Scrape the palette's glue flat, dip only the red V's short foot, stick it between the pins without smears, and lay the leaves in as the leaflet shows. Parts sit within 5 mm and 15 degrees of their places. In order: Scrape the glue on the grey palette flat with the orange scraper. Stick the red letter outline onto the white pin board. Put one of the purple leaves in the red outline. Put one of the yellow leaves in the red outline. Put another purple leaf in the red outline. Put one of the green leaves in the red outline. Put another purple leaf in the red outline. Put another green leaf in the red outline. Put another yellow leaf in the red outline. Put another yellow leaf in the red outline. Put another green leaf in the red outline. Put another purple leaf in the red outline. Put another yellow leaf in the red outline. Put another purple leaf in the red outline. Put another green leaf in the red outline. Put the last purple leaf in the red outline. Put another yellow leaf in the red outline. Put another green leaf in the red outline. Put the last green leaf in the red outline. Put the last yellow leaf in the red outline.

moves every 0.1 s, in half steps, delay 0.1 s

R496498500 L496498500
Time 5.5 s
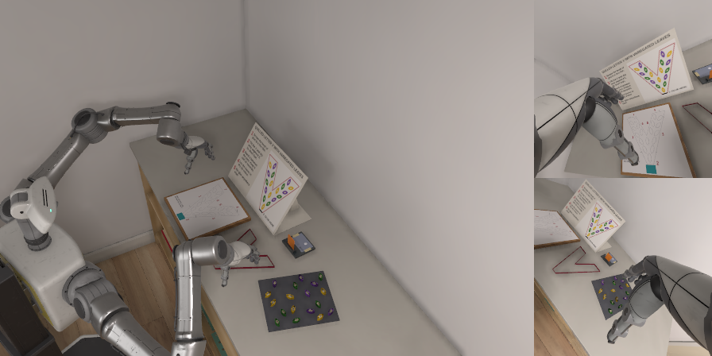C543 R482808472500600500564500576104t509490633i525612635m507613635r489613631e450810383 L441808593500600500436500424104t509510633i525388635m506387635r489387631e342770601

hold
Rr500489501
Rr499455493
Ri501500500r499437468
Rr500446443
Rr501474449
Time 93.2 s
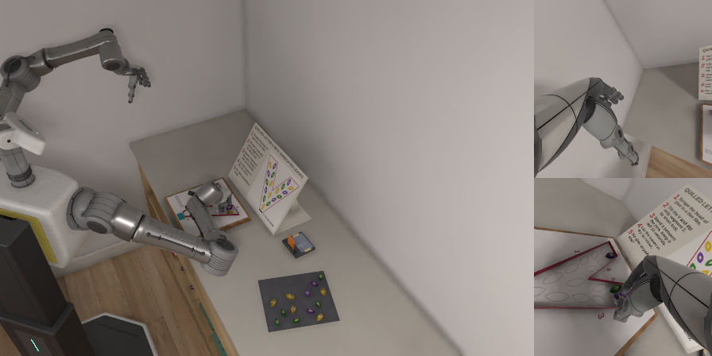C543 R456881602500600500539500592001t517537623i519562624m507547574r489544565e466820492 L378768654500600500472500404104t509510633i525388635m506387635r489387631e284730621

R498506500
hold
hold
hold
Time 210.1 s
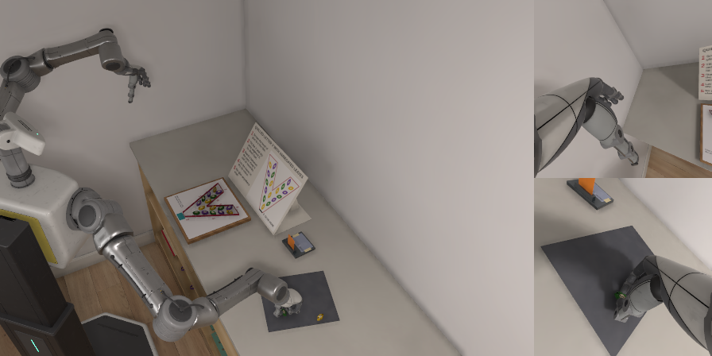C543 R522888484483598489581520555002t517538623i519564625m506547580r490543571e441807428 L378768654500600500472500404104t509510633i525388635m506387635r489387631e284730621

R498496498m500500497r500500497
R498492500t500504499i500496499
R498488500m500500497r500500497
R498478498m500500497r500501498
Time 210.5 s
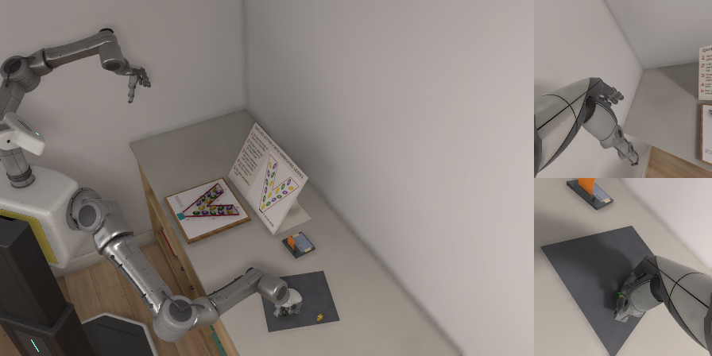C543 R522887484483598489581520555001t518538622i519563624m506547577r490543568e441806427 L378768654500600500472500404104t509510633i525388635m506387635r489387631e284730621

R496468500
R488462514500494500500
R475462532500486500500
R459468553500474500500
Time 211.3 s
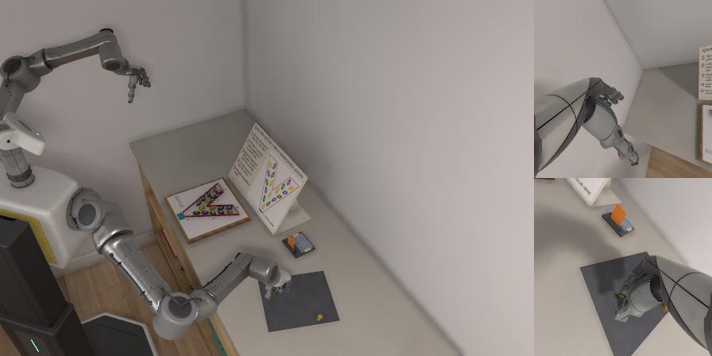C543 R510877500489598485564519575001t518538622i519563624m507548574r489544566e443800426 L378768654500600500472500404104t509510633i525388635m506387635r489387631e284730621

R434492585504462500500
R434494587504462500500
R434494585504462498500
R432494587504462498500
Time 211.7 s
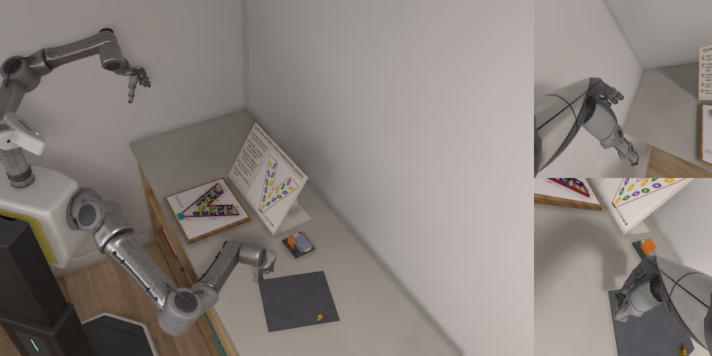C543 R497876518494598483541518590001t518538622i519563624m507548574r489544566e447800431 L378768654500600500472500404104t509510633i525388635m506387635r489387631e284730621

R432496585504462500500
R432496587504460500500
R432496585506462500500
R432496587506462502500
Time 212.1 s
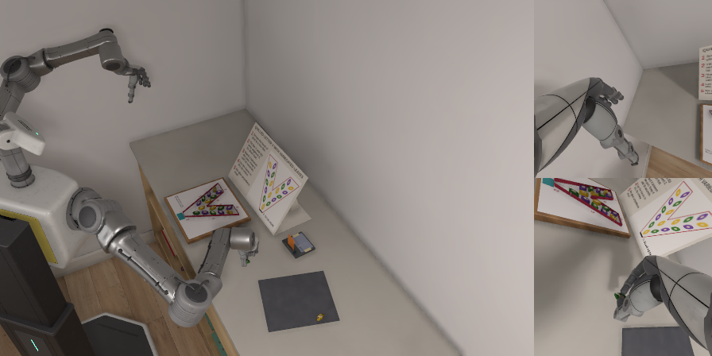C543 R483875536500599485515515598001t518538622i519563624m507548574r489544566e454801439 L378768654500600500472500404104t509510633i525388635m506387635r489387631e284730621

R432496587506462502500
R432496587506462502500
R430496587506462502500
R430496587506462502500
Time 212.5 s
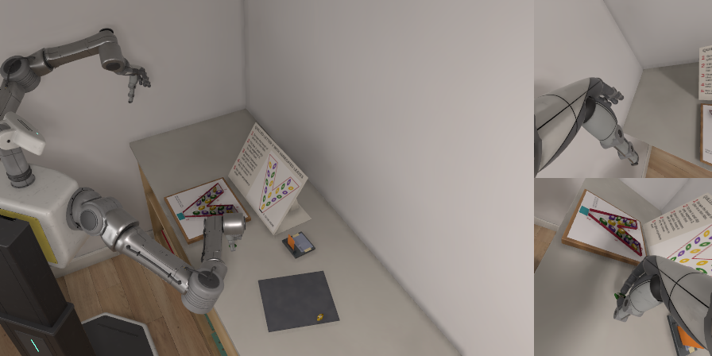C543 R469875554503599488487512598001t518538622i519563624m507548574r489544566e461803453 L378768654500600500472500404104t509510633i525388635m506387635r489387631e284730621

R430496587506462502500
R430498589506462502500
R430498591508462504500
R428498591508462504500
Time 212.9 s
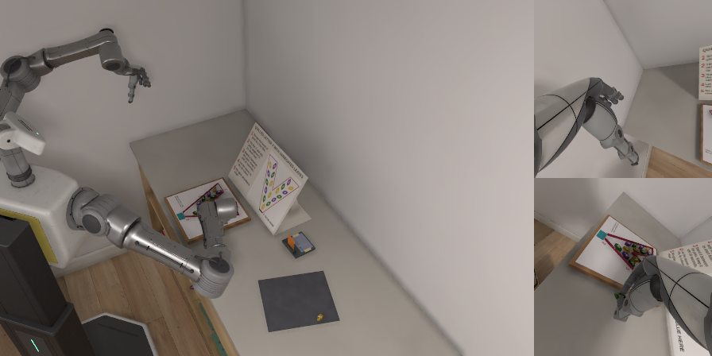C543 R455875573505600492461509592001t518538622i519563624m507548574r489544566e466809470 L378768654500600500472500404104t509510633i525388635m506387635r489387631e284730621

R428498589506462504500
R428498589506464504500
R430500589506464506500
R430500585506464506500
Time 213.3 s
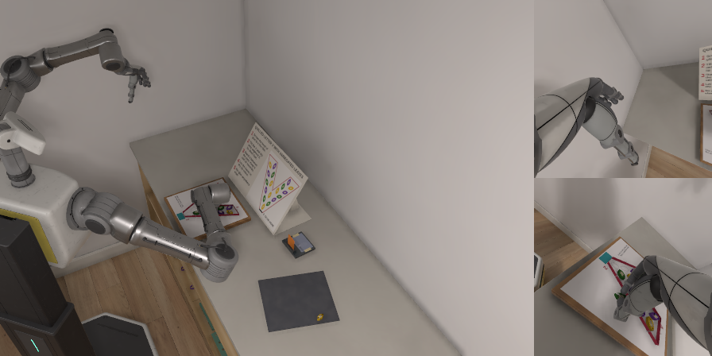C543 R440876591503600497437504578001t518538622i519563624m507548574r489544566e467818491 L378768654500600500472500404104t509510633i525388635m506387635r489387631e284730621

R435502579504468506500
R449504563504474504500
R463506543504482502500
R480502522
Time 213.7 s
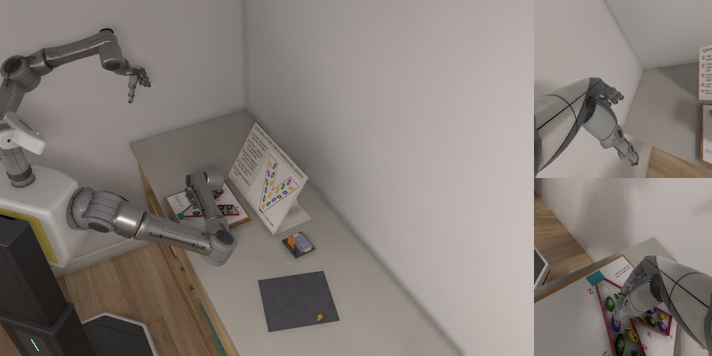C543 R428877607500600500422500562001t518538622i519563624m507548574r489544566e463823508 L378768654500600500472500404104t509510633i525388635m506387635r489387631e284730621

hold
R498496498500500500500
hold
hold
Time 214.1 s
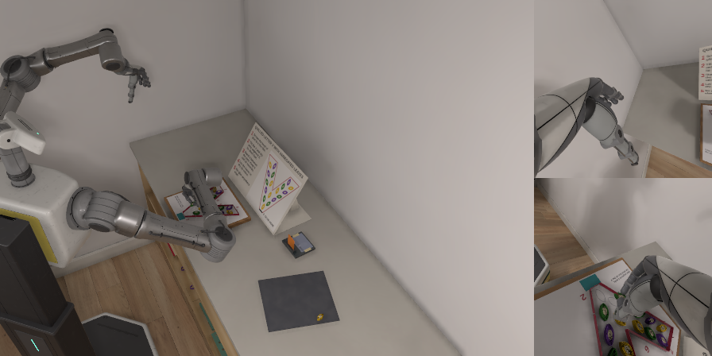C543 R426877608500600500421500561001t518538622i519563624m507548574r489544566e463823509 L378767654500600500472500404104t509510633i525388635m506387635r489387631e284730621

R498504500500496500500
R498510500502494500500
R496516498
R496518498500498500500
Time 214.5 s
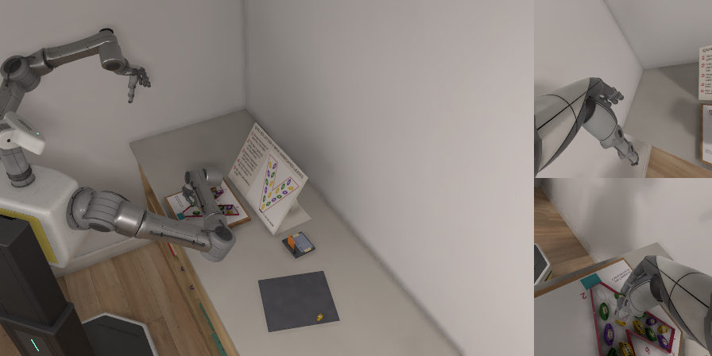C543 R426879609499600501419499559001t518538622i519563624m507548574r489544566e463824510 L378768654500600500472500404104t509510633i525388635m506387635r489387631e284730621

R498516498
R498510498
R498504498
hold
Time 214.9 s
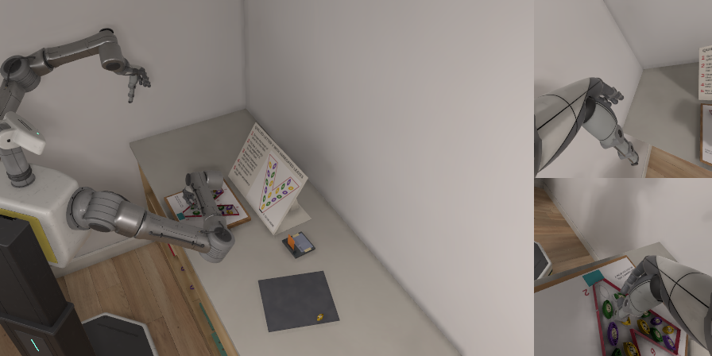C543 R426882608499600500419499558001t518538622i519563624m507548574r489544566e462825510 L378768654500600500472500404104t509510633i525388635m506387635r489387631e284730621

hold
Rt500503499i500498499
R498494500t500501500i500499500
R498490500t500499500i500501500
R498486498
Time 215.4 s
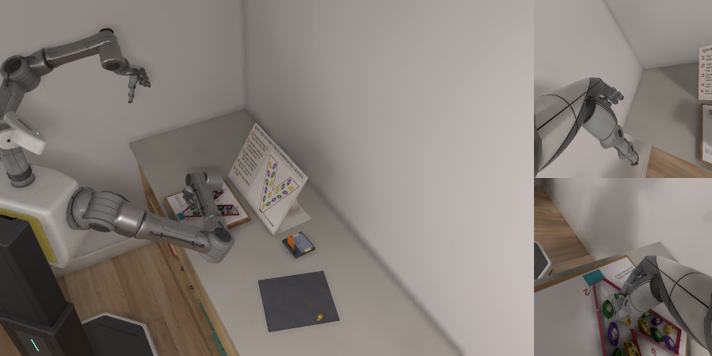C543 R426882608499600500419499558001t518538623i519563624m507548574r489544566e462825510 L378768654500600500472500404104t509510633i525388635m506387635r489387631e284730621

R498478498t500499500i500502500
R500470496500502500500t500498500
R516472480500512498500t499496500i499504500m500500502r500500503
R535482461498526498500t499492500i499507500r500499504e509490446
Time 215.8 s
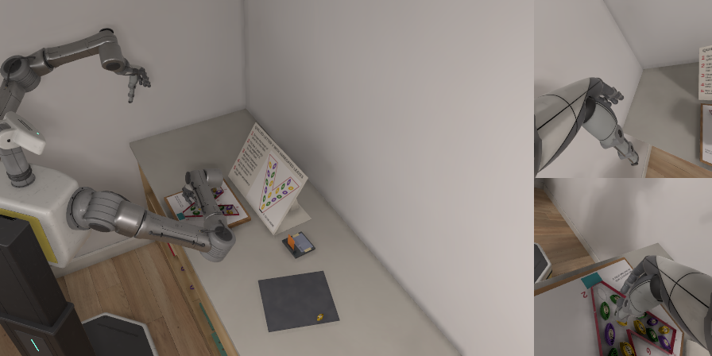C543 R427877608499600500419499559004t517536623i519565624m507548574r489544566e464822508 L378768654500600500472500404104t509510633i525388635m506387635r489387631e284730621

R555492437498540498500t499490500i499510500m500500502r501499504e510488416
R569496423498550498500m500500502r501500503e508482396
R578500415498556498500m500499505e502478390
R578502415496558498500r500500501e494480394
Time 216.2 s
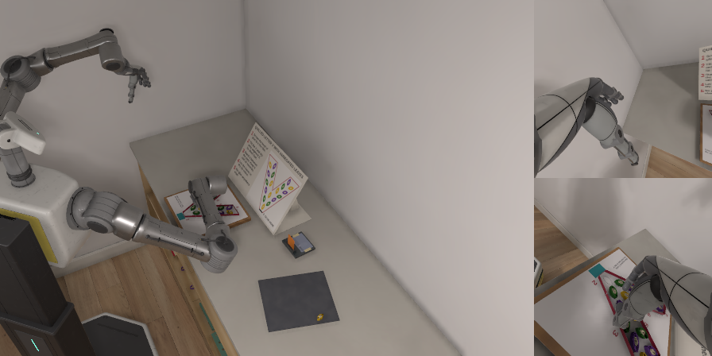C543 R440876595501600499441501581018t516527622i518575624m507548576r490543570e466819487 L378768654500600500472500404104t509510633i525388635m506387635r489387631e284730621

R580504415496558498500e486484400
R580504415496558498500e480488406
R580504415496560498500e474494414
R580504415494560498500e467504421
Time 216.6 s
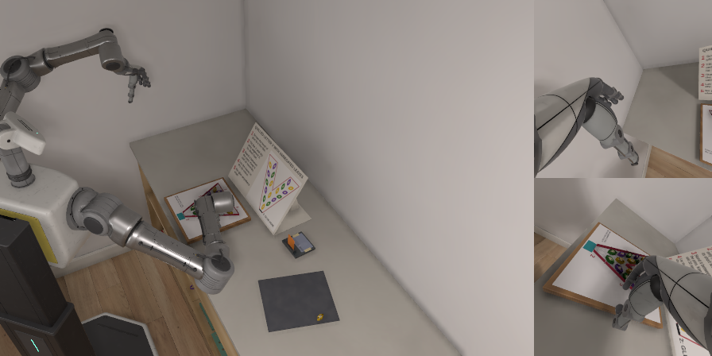C543 R457877578500600496479504598019t516526622i518576624m507547580r489543571e462815466 L378768654500600500472500404104t509510633i525388635m506387635r489387631e284730621

R580504415494560498500
R580504415494560498500
R580504415496560500500
R580504413496560500500
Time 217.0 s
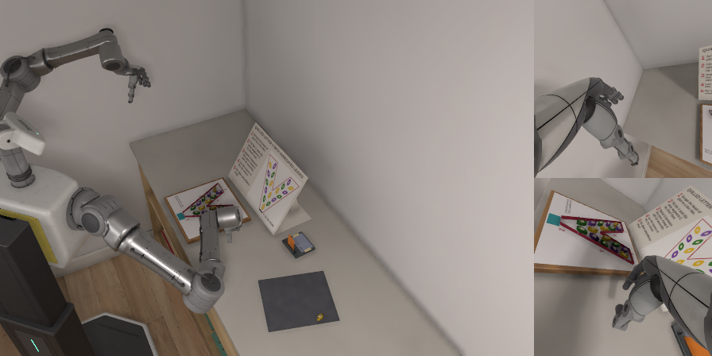C543 R474877561497600493522507597019t516526622i518576624m507547580r489543571e454817451 L378768654500600500472500404104t509510633i525388635m506387635r489387631e284730621

R582504413494562500500
R582504413494562500500
R580504415494562500500
R580504413494562500500
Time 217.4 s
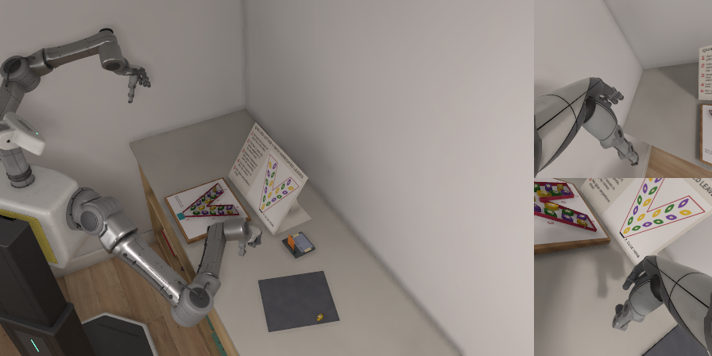C543 R491878543493599493561510578019t516526622i518576624m507547580r489543571e447820444 L378768654500600500472500404104t509510633i525388635m506387635r489387631e284730621

R580502413496564502500
R580502413496564502500
R580502413496564502500
R580502411496564502500
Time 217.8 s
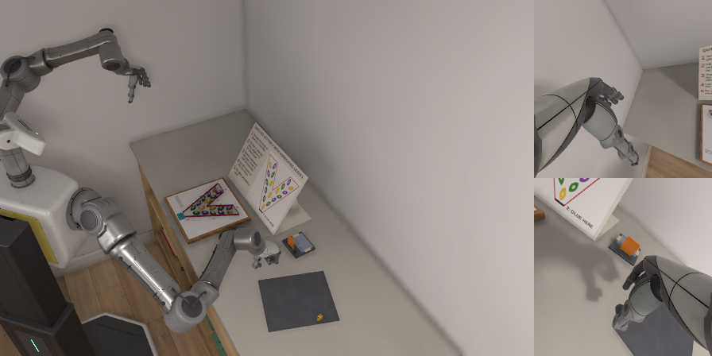C543 R508879526487599495589513543019t516526622i518576624m507547580r489543571e444823442 L378768654500600500472500404104t509510633i525388635m506387635r489387631e284730621

R580502411496564504500
R580502411498564502500
R580500413498564502500
R580502411498566502500
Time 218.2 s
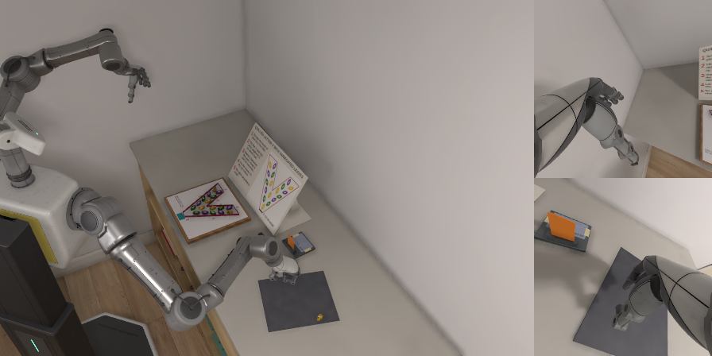C543 R526879509483599501599517499019t516526622i518576624m507547580r489543571e445826446 L378768654500600500472500404104t509510633i525388635m506387635r489387631e284730621

R580500413498566502500e533496543
R578502413500566502500e537490545
R576500413500564502500
R569504419500562502500
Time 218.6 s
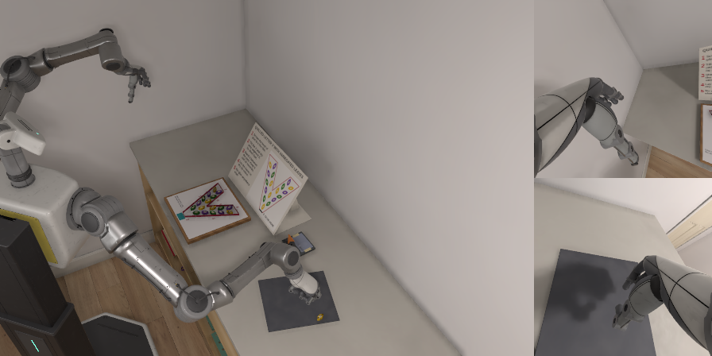C543 R543880491483598510587520455019t516526622i518576624m507547580r489543571e452824455 L378768654500600500472500404104t509510633i525388635m506387635r489387631e284730621

R555506437498550502500
R537506455498536500500
R516504476498518500500
R502500490
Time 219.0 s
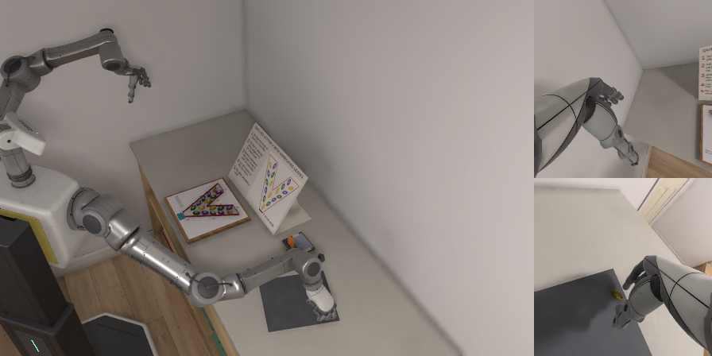C543 R554881480485598515568522430019t516526622i518576624m507547580r489543571e458821464 L378768654500600500472500404104t509510633i525388635m506387635r489387631e284730621

hold
hold
hold
hold
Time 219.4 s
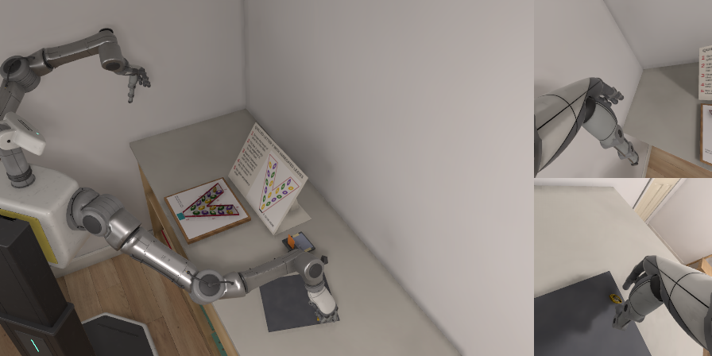C543 R554881479485598515568521429019t516526622i518576624m507547580r489543571e458821464 L378768654500600500472500404104t509510633i525388635m506387635r489387631e284730621

R498498500
R498498500
hold
hold
R498514500500502498500t501504500i500495500
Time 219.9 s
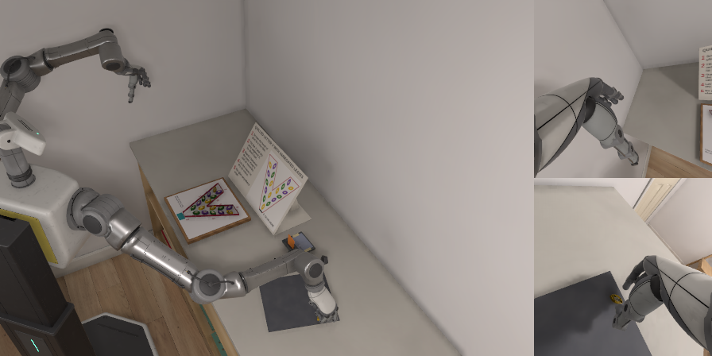C543 R554882480485598515568521429019t516526622i518576624m507547580r489543571e458821464 L378768654500600500472500404104t509510633i525388635m506387635r489387631e284730621

R498528500500504498500t501505500i500494500
R496532500t501506500i501494500
R498522500t501505500i501494500
R498510498t501505500i501494500
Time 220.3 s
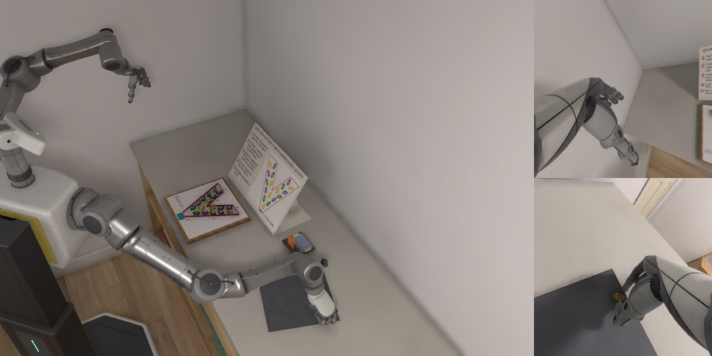C543 R555887480486598515567521428011t516531622i518570624m507547580r489543571e458824467 L378768654500600500472500404104t509510633i525388635m506387635r489387631e284730621

Rt501505500i500494500
Rt501505500i500494500
Rt501505500i501494499
Rt500502500i500496499
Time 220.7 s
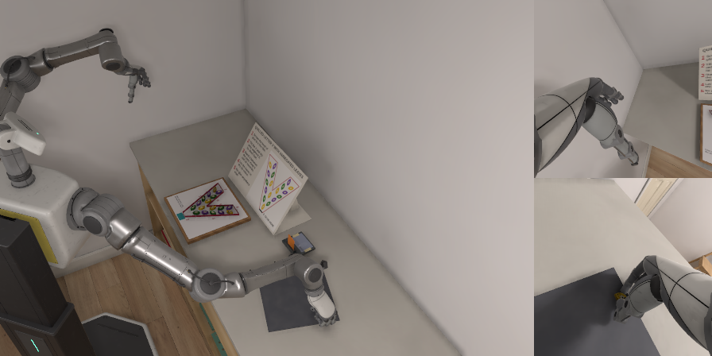C543 R555888480486598515567521428002t517537623i518564625m507547580r489543571e458824467 L378768654500600500472500404104t509510633i525388635m506387635r489387631e284730621

Rt500503499i500496498m500500499r500500499
Ri500496498m500500497r500500497
R496496498
R496492498m500500497r500500497
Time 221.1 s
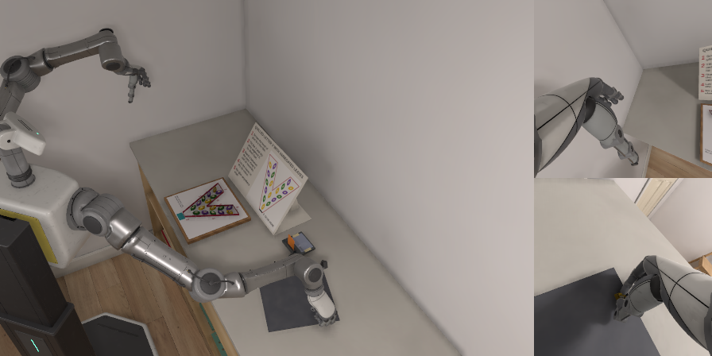C543 R555888480486598515567521428001t517537623i519562624m507547578r489543569e458824467 L378768654500600500472500404104t509510633i525388635m506387635r489387631e284730621

R496488498i500497499m500500497r500501498
R498478500
R496468502500498498500
R484462516500486498500
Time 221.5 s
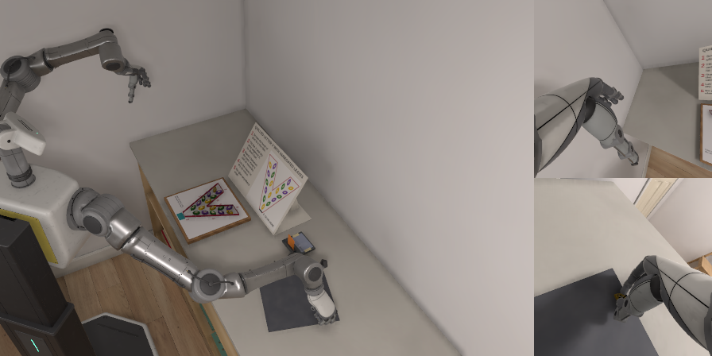C543 R555885480486598515567520428001t517537623i519562624m507547575r489544567e458823465 L378768654500600500472500404104t509510633i525388635m506387635r489387631e284730621

R469462533500472500500m500501499r500500499
R451468559500454500500
R435472579498438498500e469502447
R424478589498430498500e469500447
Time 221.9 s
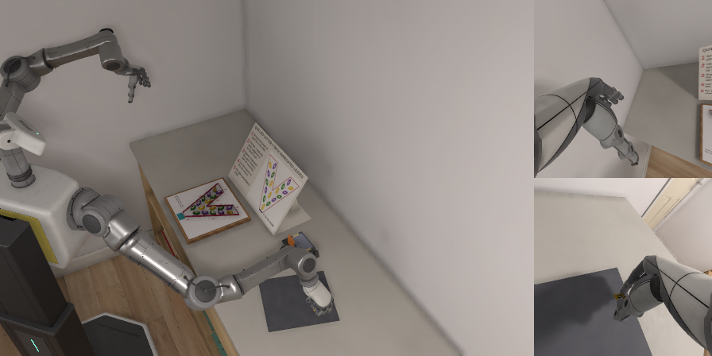C543 R547878489485598510582519447002t517537623i519562624m507548574r489544566e452824455 L378768654500600500472500404104t509510633i525388635m506387635r489387631e284730621

R420484591500430498500e473500455
R418488589502432498500e477500466
R418488589502432498500
R416490586502434498500
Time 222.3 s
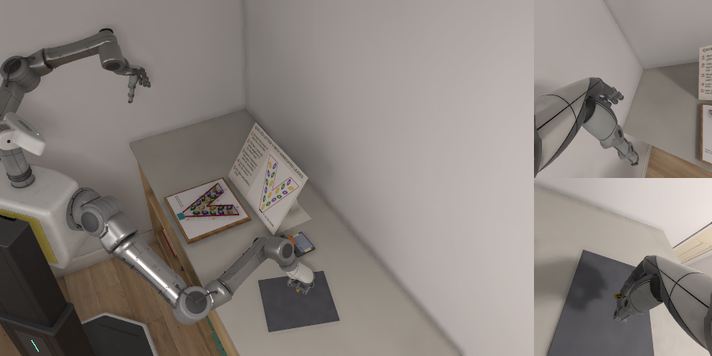C543 R531875507485599501599515492002t517537623i519562624m507548574r489544566e447823446 L378767654500600500472500404104t509510633i525388635m506387635r489387631e284730621

R414492586502436498500
R414494584502438498500
R414494584504438498500
R412494584504440498500
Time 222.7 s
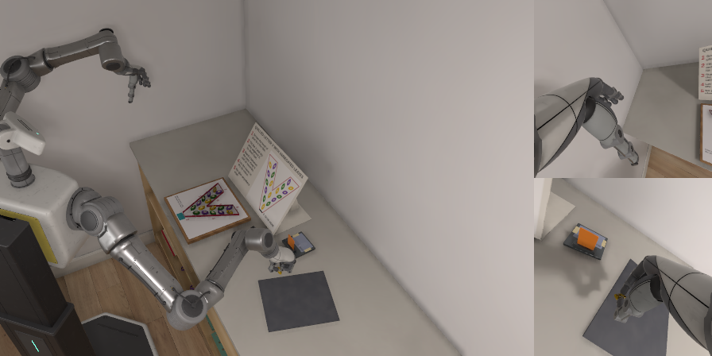C543 R514874524489599495592512536002t517537623i519562624m507548574r489544566e445822443 L378768654500600500472500404104t509510633i525388635m506387635r489387631e284730621

R412494584504440498500e514486504
R412494582504442500500
R411496580504444500500
R411496580504446500500
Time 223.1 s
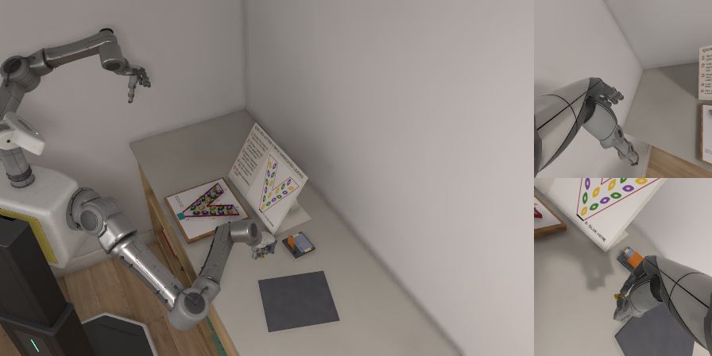C543 R496873541493599492570510571002t517537623i519562624m507548574r489544566e448820445 L378768654500600500472500404104t509510633i525388635m506387635r489387631e284730621

R411496580506446500500
R411496578506446500500
R411498576506448500500
R409498578506450500500
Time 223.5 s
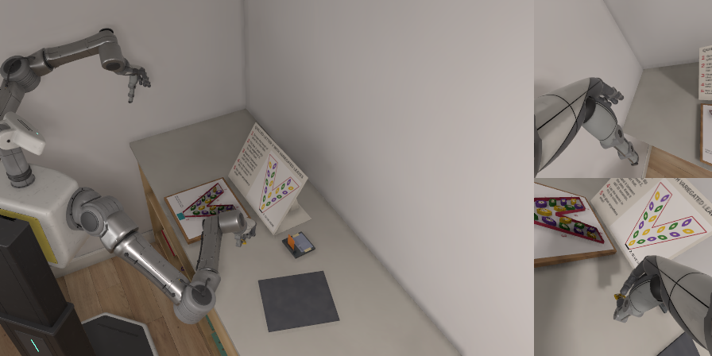C543 R478873557497600493538508592002t517537623i519562624m507548574r489544566e453819452 L378768654500600500472500404104t509510633i525388635m506387635r489387631e284730621

R409498578504452500500
R409498576504452500500
R409500574506454502500
R407500574506456502500
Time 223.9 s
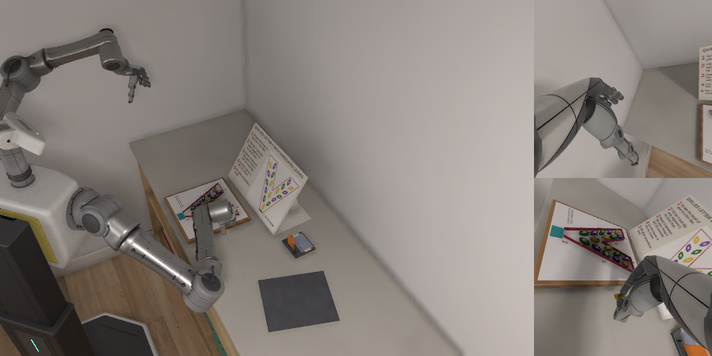C543 R459873573500600495505505600002t517537623i519562624m507548574r489544566e459820464 L378768654500600500472500404104t509510633i525388635m506387635r489387631e284730621

R407502574504456502500
R407502574504458502500
R407504572504460502500
R407506568506462502500t500504498i500498499
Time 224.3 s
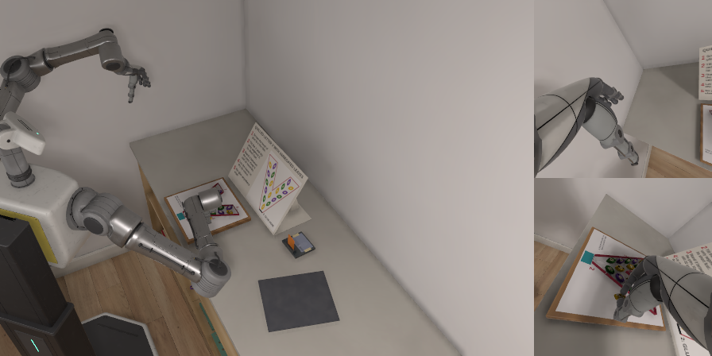C543 R440874588501600497474503597002t517537623i519562624m507548574r489544566e461825481 L378768654500600500472500404104t509510633i525388635m506387635r489387631e284730621

R411508564504466504500e490536586
R429510551504474502500
R449512535502482502500
R474508516
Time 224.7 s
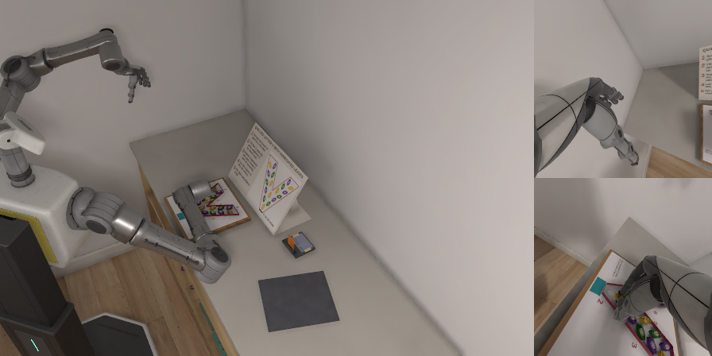C543 R424877600500600499454501589001t517537622i519562624m507548574r489544566e459831495 L378768654500600500472500404104t509510633i525388635m506387635r489387631e284730621

hold
R498498498502500500500
hold
hold
